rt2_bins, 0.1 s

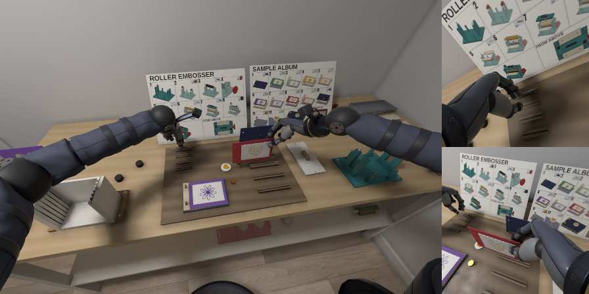R 531 -262 146, 0 53 -85, 100 -1 0, 0, tips 15 40 124, 23 55 125, 6 54 125, -10 42 56, -22 42 51. L 652 57 79, -5 -11 -99, -99 -15 6, 12, tips 15 -33 124, 23 -60 125, 6 -61 125, -10 -40 66, -22 -39 60. Base. Head -10 46. Camera 130 -14 575, 69 -12 -72, -17 -98 0

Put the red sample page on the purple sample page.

0 128 128 128 128 128 128 255 128 128 128 128 128 128 128 128 128 128 128 128 128 128 128 133 127 124 135 122 120 223 128 128 128 128 128 128 128 128 128 128 128 128 128 128 128 128 128 128 128 128
